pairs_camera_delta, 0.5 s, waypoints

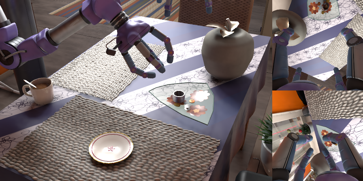R 78 -80 1046, 67 73 16, 3 -24 97, 52, tips 0 -36 179, 36 0 179, 0 36 179, -36 0 179. L 182 -335 1232, 4 83 56, -61 46 -64, 195, tips 0 110 179, 110 0 179, 0 -110 179, -110 0 179. Camera 714, -4 -83 -56

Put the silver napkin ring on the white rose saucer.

R: position x=+79 y=+24 z=+100 rotation rx=+2.3 ry=-32.3 rz=+11.1 grip=+1 thumb thumb_x=+0 thumb_y=+0 thumb_z=+0 index index_x=+0 index_y=+0 index_z=+0 middle middle_x=+0 middle_y=+0 middle_z=+0 ring ring_x=+0 ring_y=+0 ring_z=+0 | L: position x=+0 y=+0 z=+0 rotation rx=-0.1 ry=+0.0 rz=+0.0
